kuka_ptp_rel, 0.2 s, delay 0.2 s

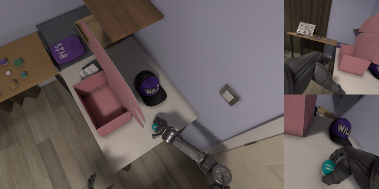R joints 69 49 -75 75 53 -53 65, 671 -319 20, 11 23 -97, 90 -44 0, 46, tips 13 8 105, 20 66 105, 5 68 105, -8 34 56, -17 33 50. L joints 99 49 -95 132 32 -70 147, 526 65 222, 46 -67 -59, -84 -53 -6, 81, tips 13 10 103, 18 -89 104, 3 -89 105, -11 -90 102, -24 -88 86. Torso joints 610. Base. Camera 456 -103 1169, 36 -20 -91, -48 -88 0

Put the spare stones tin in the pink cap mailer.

R: PTP_REL {A1 1.73, A2 0.57, A3 0.79, A4 1.51, A5 0.96, A6 -2.62, A7 -0.47}
R: GRIP(29.0)
R: SET_thumb({thumb_x 0.0, thumb_y 1.5, thumb_z -0.2})
R: SET_index({index_x -0.4, index_y -2.6, index_z -0.2})
R: SET_middle({middle_x 0.0, middle_y -1.7, middle_z -0.3})
R: SET_ring({ring_x 0.0, ring_y 0.5, ring_z -1.5})
R: SET_little({little_x 0.8, little_y 0.1, little_z -1.5})
